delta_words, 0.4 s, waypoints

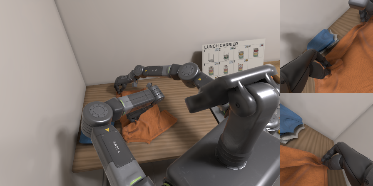R -168 730 779, -26 96 4, -95 -27 14, 0, tips 13 40 125, 23 45 124, 6 53 126, -10 43 56, -22 42 51. L -60 715 536, -1 100 0, 100 1 2, 0, tips 13 -36 125, 25 -47 125, 7 -50 126, -10 -43 56, -22 -41 51. Base. Camera 764, -3 69 72, 100 4 0

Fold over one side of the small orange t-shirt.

R right 1 down 1 away 1 tipaway 0t509546472i494483490m497478486r500500500l500500501 L right 1 down 6 ccw 1 tipright 1t504477491i496508497m498512493r500500500l500500500 B500500500
